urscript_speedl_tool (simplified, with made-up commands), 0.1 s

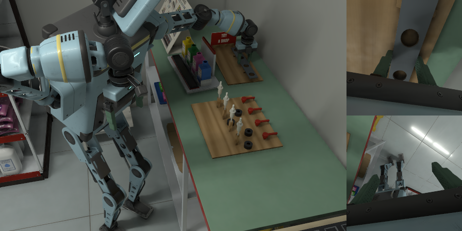R -140 662 747, 0 100 0, -56 0 -83, 110. L 396 1064 1650, -1 100 1, 98 1 19, 47. Base. Camera 1091, 0 67 75, 100 0 0

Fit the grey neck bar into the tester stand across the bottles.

right: speedl(in_tool([0.000, 0.000, 0.000, 0.00, 0.00, 0.00]), a=5)
right: rq_move(0)
left: speedl(in_tool([0.003, -0.001, -0.070, 0.00, 0.00, 0.00]), a=5)
left: rq_move(169)
set_base([0.000, 0.000, 0.00])
